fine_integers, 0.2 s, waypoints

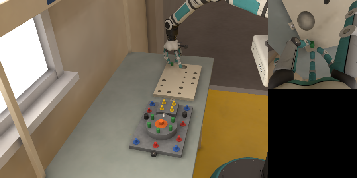R 564 -440 57, 0 0 -100, 98 21 0, 31, tips 0 -23 147, 113 -37 129, 13 19 147, -14 20 147, -113 -36 129. Base. Camera 439 1168 942, 20 -80 -56, -98 -19 -8
56359,-44020,5695,-19709,-24412,43,3073,0,-2307,14669,11331,-3685,12872,1348,1861,14689,-1401,1953,14650,-11265,-3649,12941,0,0,0

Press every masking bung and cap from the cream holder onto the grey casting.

56400,-44043,4354,-19717,-24418,42,2196,0,-1807,14669,11270,-3651,12928,1048,1361,14689,-1101,1553,14650,-11257,-3648,12951,1,-3,1
